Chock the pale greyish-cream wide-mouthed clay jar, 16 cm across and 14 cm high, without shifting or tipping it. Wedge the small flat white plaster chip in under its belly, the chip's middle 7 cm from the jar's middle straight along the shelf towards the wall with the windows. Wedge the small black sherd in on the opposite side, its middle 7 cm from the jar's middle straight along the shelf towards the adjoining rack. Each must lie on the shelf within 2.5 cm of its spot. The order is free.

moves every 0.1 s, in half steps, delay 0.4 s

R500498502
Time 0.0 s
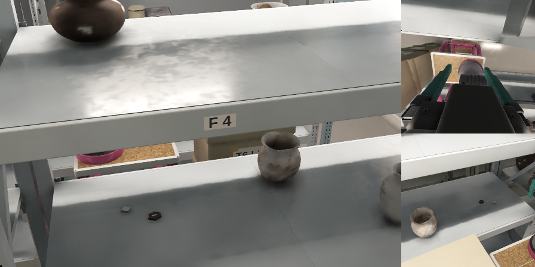C530 R417643561500600500402500478080e388578653

hold
R500500502
R502502502500500502500e491500498
R503502504499502504500e485500495
R501502506e478500494
R501504506499502504500e474500491
R503506505499502506500e469498486
R503506505499502506500e466498484
R503508505497502507500e461498481
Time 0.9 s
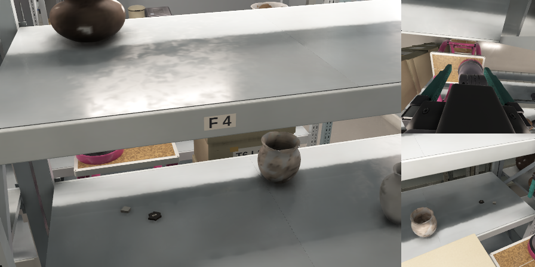C530 R417643561499600500402499479080e387578653

R503508505496502509500e457498478
R503508505496502509500e456498472
R505508505495504507500e453498469
R507510505493504507500e452498465
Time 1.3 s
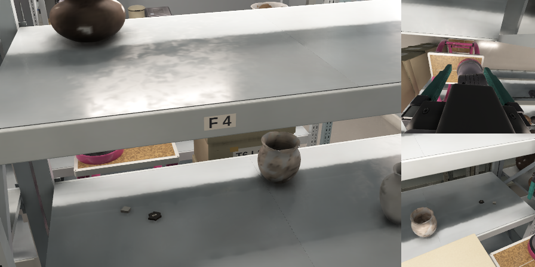C530 R418645562495600499402495480080e380578650

R507510503491502508500e453498461
R509510502489502508500e454498456
R511508502489502506500e455498452
R512508500487502507500e457498448
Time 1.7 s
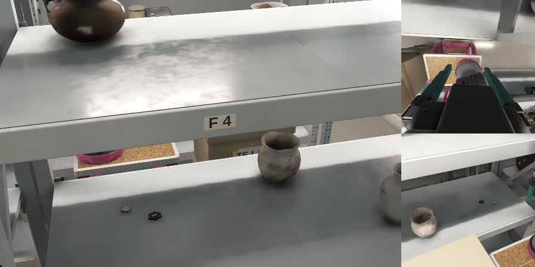C530 R418647563488599496402488483080e370577644

R512508500485502505500e460498443
R516508501484500503500e464498442
R518508500484500501500e467498439
R518506500484500499500e473498438
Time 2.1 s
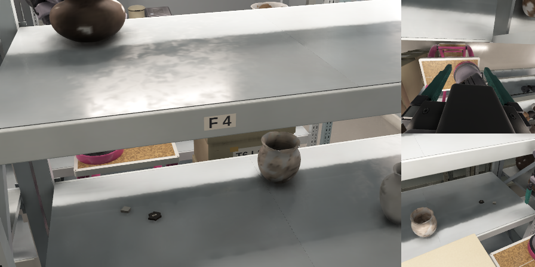C530 R420649563482598489403481485080e360577635

R520506500485500499500e477498437
R522506500485500497500e483496438
R525506501485500495500e486498440
R525504503485498495500e490498441
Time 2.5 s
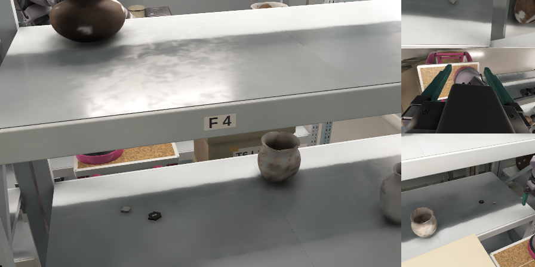C530 R423651562479595478403476489080e352576622

R526502505485498495500e495498444
R526502505486498493500e495498448
R524502505488498492500e498500451
R524502505490498492500e501500455
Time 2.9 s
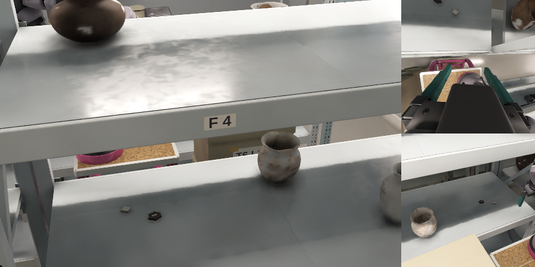C530 R428653562481592467403477492080e348575609

R522502506490496492500e502500459
R520502506492496491500e503500465
R518500507494498493500e504500471
R516500507495498495500e505500476
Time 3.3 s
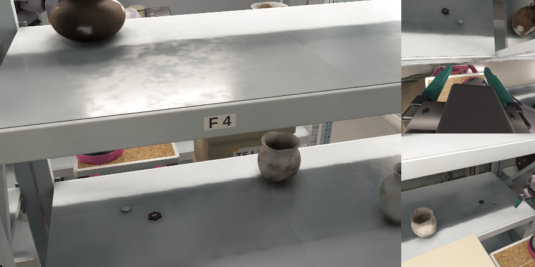C530 R433654563486589457402481493080e348575597

R511500506495498495500e504500481
R509500506e501500485
R507498505500500498500e502500491
hold
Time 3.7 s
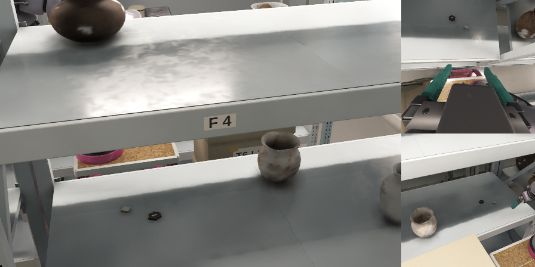C530 R437654564492587451401486492080e348575589

hold
hold
hold
hold
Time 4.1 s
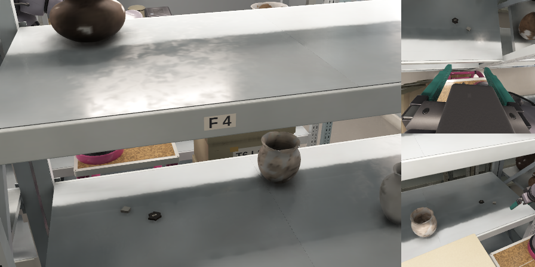C530 R439654564495586449401489491080e349574586

R503498504
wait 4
R508500498
R516502491498500498500
R525506485497500496500
R532510479497500496500e528486498
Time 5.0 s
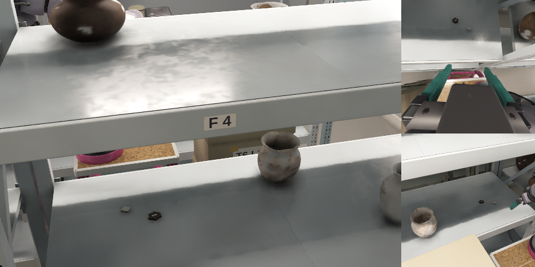C530 R439654565495586449401489491080e350574586

R539512472497500496500e538482496
R546516466497500495500e547480501
R553520461496500493500e556478503
R558524453496500493500e564476505
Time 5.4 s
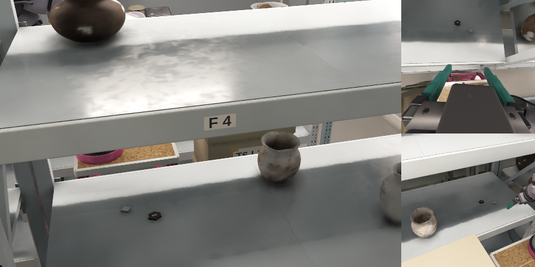C530 R443655562496585448401490491080e352573587

R561528449494500493500e573476506
R562534444494500491500e579478506
R561538441496498491500e583480508
R559542437496498491500e589484508
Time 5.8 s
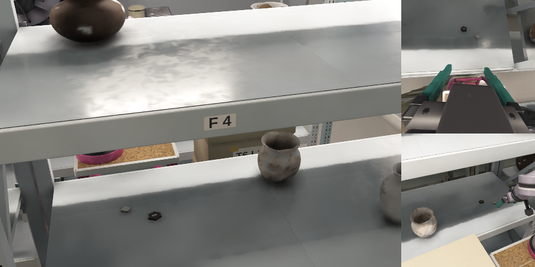C530 R453660553499584446401494492080e363568587

R556546433494498491500e596486509
R550550433496498491500e600492510
R543552430496498491500
R535552430496496491500
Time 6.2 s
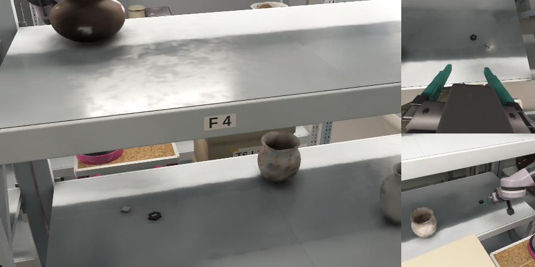C530 R466668540504583444400499492080e381563588

R527552433498496492500
R517548435499496494500e605514515
R510546437501496496500e606520519
R503540444502496498500e602524520
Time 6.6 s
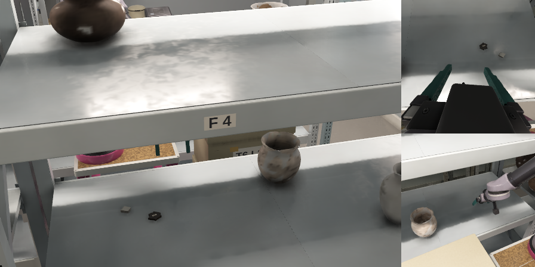C530 R476679525509580441401505491080e403561591

R491538447502496498500e597530517
R487532456502496500500e593534518
R480526461504496501500e590538520
R477518466505496503500e584540520
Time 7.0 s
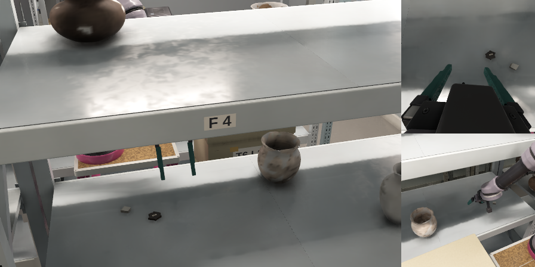C530 R480690510514580442401508488080e427564594

R474514471505498503500e577542519
R471510477507500505500e571544516
R470506484507500505500e564544515
R469502488506500507500e558542515
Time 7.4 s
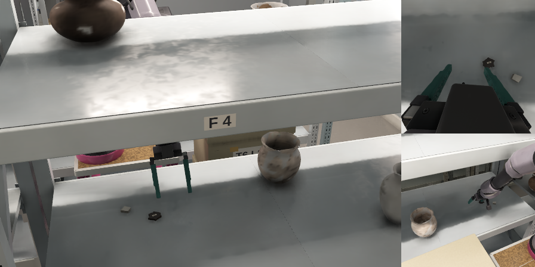C530 R476697500515582445401508486080e448571597

R472500491506500507500e552540514
R474498495505500505500e545536511
R475496499505500505500e537532509
R480496500505502505500e530528508
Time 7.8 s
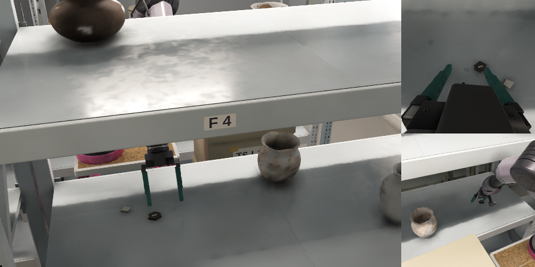C530 R470700496512585449401505485080e464581601

R484496501505502503500e524522507
R488496500503500504500e517516505
R492496502e511510504
hold
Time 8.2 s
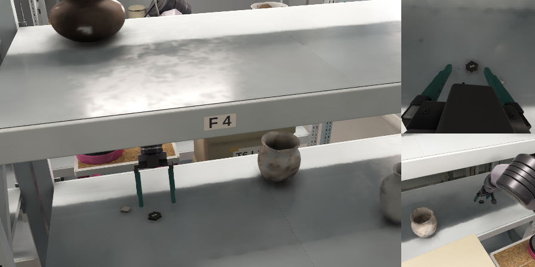C530 R464700494508588453401502486080e473588603

hold
hold
hold
R498498500
